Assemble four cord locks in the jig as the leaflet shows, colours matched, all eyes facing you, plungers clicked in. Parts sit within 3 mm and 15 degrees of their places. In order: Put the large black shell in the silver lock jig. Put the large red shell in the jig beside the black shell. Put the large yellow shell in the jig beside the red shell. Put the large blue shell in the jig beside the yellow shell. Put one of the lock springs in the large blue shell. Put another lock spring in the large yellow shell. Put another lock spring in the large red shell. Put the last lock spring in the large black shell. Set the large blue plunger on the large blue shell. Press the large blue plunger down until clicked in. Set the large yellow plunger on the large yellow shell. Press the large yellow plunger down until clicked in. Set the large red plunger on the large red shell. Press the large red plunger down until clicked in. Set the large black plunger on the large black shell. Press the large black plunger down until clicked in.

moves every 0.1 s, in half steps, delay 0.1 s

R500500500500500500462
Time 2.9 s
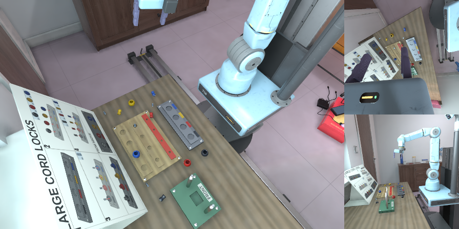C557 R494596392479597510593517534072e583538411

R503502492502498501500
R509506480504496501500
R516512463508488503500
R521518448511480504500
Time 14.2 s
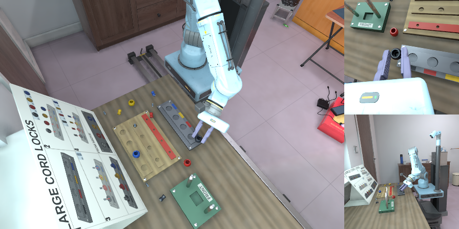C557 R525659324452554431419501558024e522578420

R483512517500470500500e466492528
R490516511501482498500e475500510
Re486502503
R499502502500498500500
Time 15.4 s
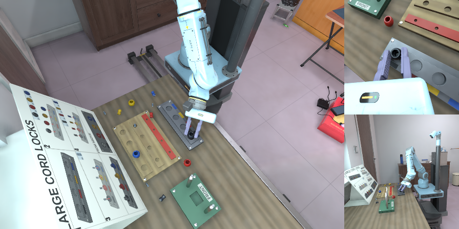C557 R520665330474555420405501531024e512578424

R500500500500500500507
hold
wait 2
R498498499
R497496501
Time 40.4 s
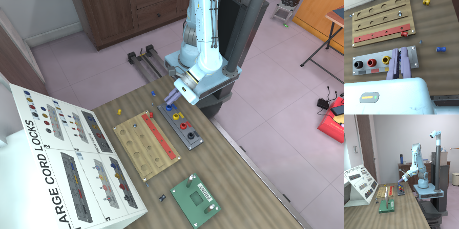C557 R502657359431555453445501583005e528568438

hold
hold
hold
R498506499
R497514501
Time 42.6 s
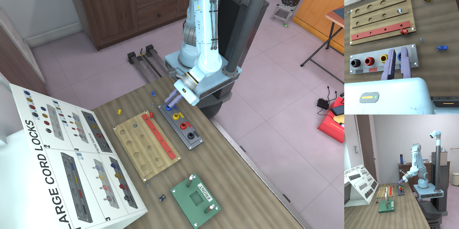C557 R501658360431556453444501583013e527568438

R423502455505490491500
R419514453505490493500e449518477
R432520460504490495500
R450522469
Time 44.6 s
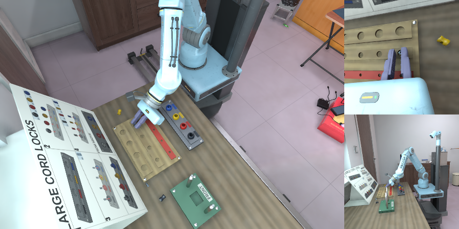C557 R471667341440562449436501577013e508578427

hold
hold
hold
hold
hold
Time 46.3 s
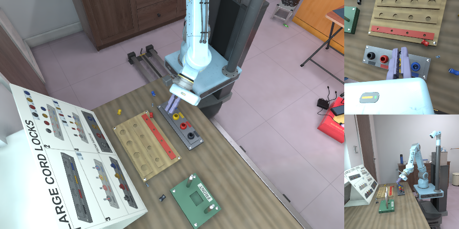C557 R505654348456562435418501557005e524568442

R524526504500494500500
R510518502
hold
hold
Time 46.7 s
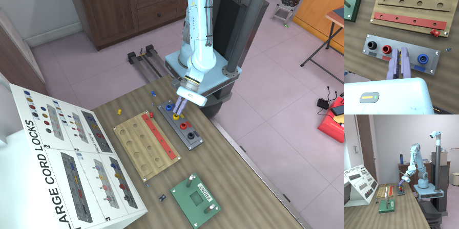C557 R510658349459562433416502554005e524568440

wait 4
R497502501
hold
R500500500
hold
R500502500
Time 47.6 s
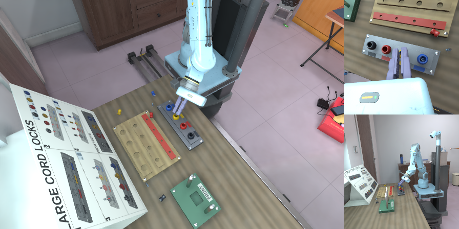C557 R509659349459562433416502554005e524568440

R500508500
R499514502
R499516502
R500512500
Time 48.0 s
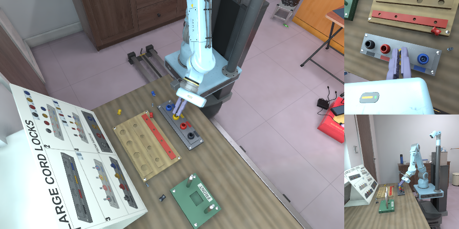C557 R509661349459562433416501554005e523569439

R501506498
R500502500500500500507
hold
R500500500
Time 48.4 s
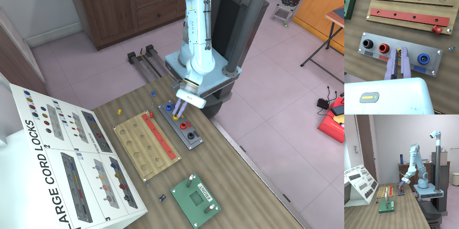C557 R509662349459562433416502554012e522569438

hold
hold
R497500501
R497496503
R497486503
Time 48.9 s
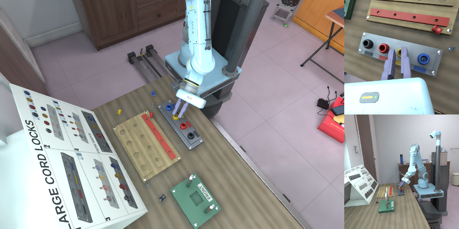C557 R509662349459562433416501554013e522569438

R498474506500502500500
R489472519500514500500
R477480539502526501500
R464494557503538499500
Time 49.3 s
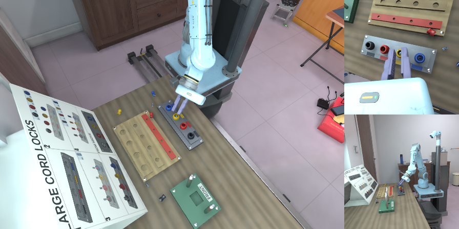C557 R508658351458562434417502555013e525568442

R456506569503546499500
R451518569503546499500
R453524558501542498500
R462524535501530498500
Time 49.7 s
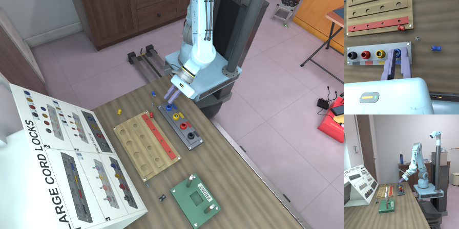C557 R500658365439564452439501579013e528566446

R473520516502516501500
R485512505
R493504502500502500500
hold
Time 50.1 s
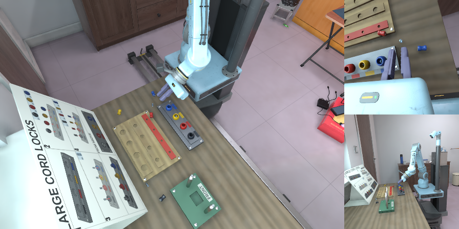C557 R493662370433564462451501587013e525567443

hold
R484514490499502502500
R470526483
R470526483
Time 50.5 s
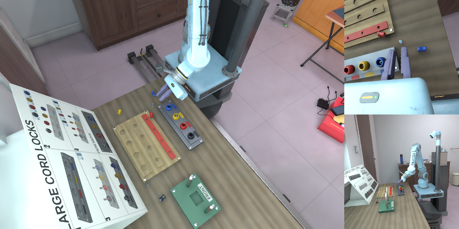C557 R493662370433564462452501588013e524568441

R481516489
R486512493
R489510494
R496506494
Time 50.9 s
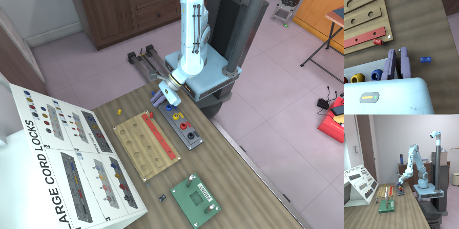C557 R487668367432564463453501588013e520570436

R498504495500500500494
hold
hold
R500500500500500500497
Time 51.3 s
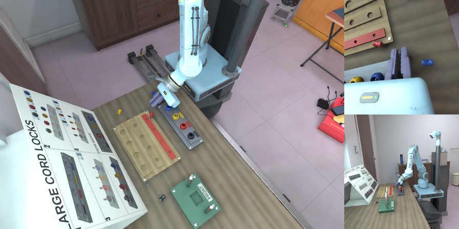C557 R486669366432564463453501588006e519571435

hold
hold
R503496499
R503484499
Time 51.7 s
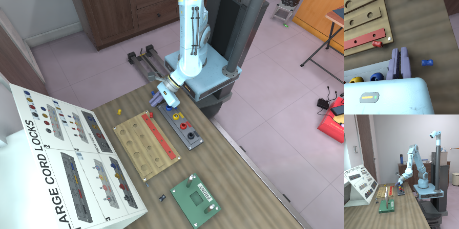C557 R486669366432564463453501588005e519571435

R506468496500496500500
R518458485500490500500
R534454470500484500500
R556456450500474500500
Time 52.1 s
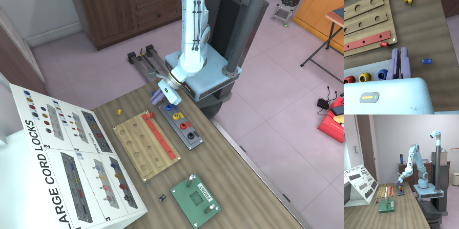C557 R488663365434564461450501586005e522569439

R571462439500466500500
R580472431500462500500
R584482428501460498500
R575498434501462498500
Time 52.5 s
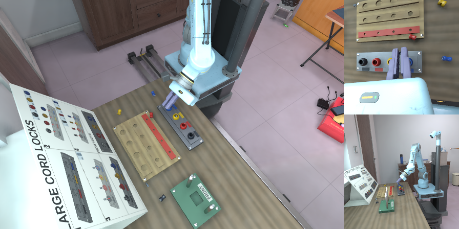C557 R500655354443564448434501575005e525568441

R562512448498470499500e487514465
R543524464498480499500
R522528480500488500500
R509518493
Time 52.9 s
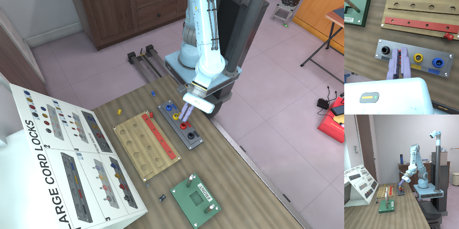C557 R515656340458564435417502555005e523571434

hold
hold
hold
R497508501
R497514501
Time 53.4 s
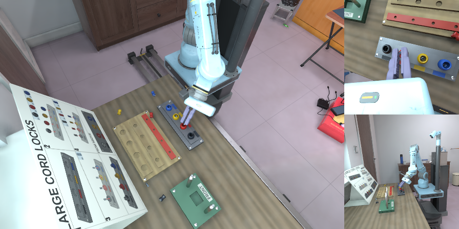C557 R516659339460564435415501553005e523572432

R497518501
R499514502
R500508500
R500502500498500499507
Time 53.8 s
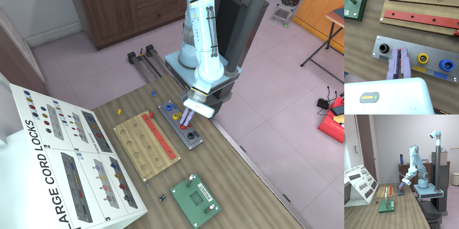C557 R516662339459564435416501554005e522573430

hold
R500500500500500500500
hold
hold
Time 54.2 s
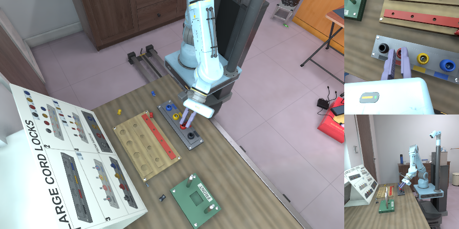C557 R516662339460564434416502554013e522573430

R499500502
R497496503
R497486501
R496476499503502499500
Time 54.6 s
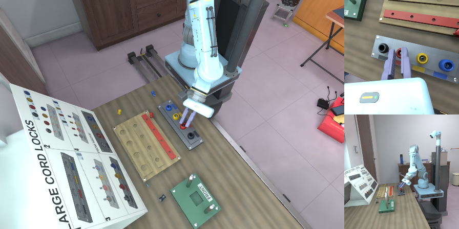C557 R515662340460564434416502554013e522572431

R492472493506512496500
R486476486511522493506
R482480479517534489500
R479486475521542482500
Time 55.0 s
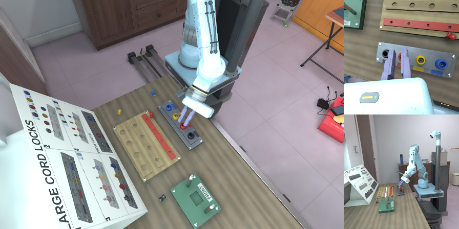C557 R513656337455569443422502563015e523572432

R479492471523546478500
R477494468522550476500
R478496466518552473500
R478496466515552471500
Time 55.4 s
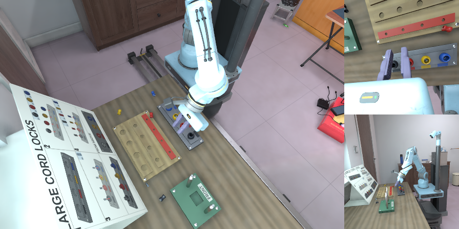C557 R508654331453583472450501587019e520578422

R479498465513552471500
R480500463512552468500
R480500463507552469500
R480500461503552469500
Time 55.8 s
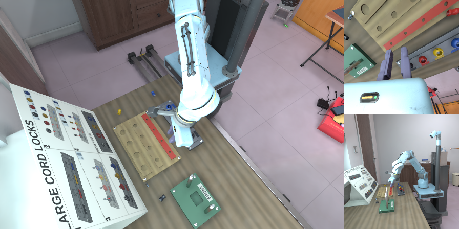C557 R503653323467594495487500599019e516588408

R480502461499552468500
R481502459497552467500
R482504457495552468500
R482506455490552469500
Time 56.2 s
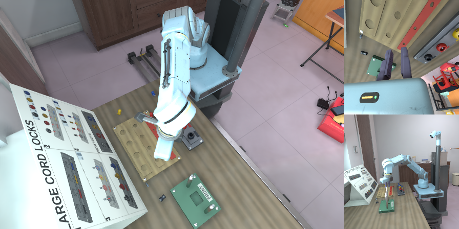C557 R499654315491600502526500597019e511601397

R480504455487552472500
R479504454484552473500
R479508452482552472500
R477508453479552475500
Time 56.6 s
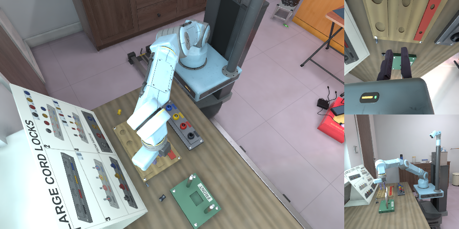C557 R495655305511599491561501579019e506614390

R480510450476552478500
R478512449475550480500
R481516453476544483500e467502516
R481520459477540487500
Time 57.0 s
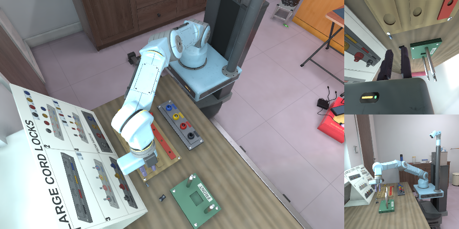C557 R489658294519593468586500550019e500618390

R489518471483528494500
R495520479489516496500
R497514490
R499506497
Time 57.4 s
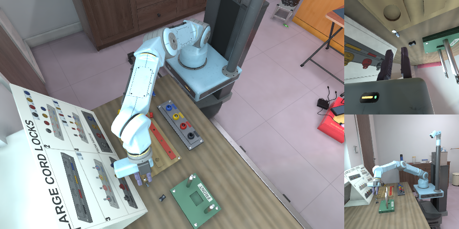C557 R487662289517588455594500534019e495618392

R503500499499500502500
hold
hold
R503516499
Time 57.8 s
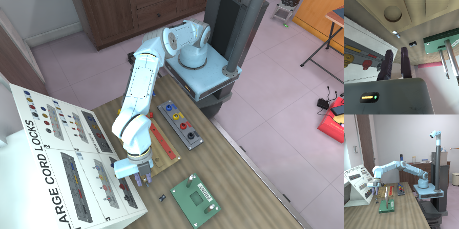C557 R487662289516587454594500534019e495618392

R505532498
R505534498
R503524497
R501518496
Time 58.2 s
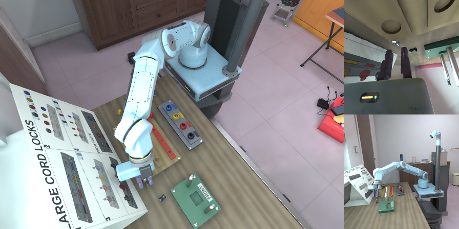C557 R488667288516588454594500534019e495619392

R501516496
R497510497
R495506496500500500488
hold
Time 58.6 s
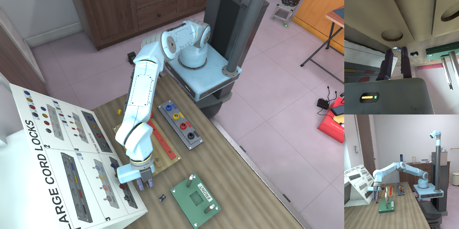C557 R488671287516588454594501534018e494620391

R500500500
hold
R498500499500500500497
hold
